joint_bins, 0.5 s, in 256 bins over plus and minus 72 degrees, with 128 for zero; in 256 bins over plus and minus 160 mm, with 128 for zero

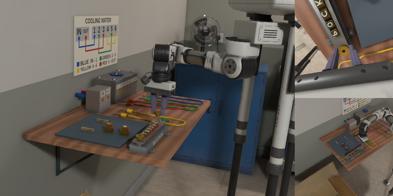R joints 64 89 -82 138 -84 96 -156, 561 27 81, 0 0 -100, 77 -64 0, 28. Torso joints 662. Base. Camera 847 1292 470, -18 -95 -25, -98 17 6

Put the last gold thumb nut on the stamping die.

129 127 127 131 127 128 124 56 128 128 128 128
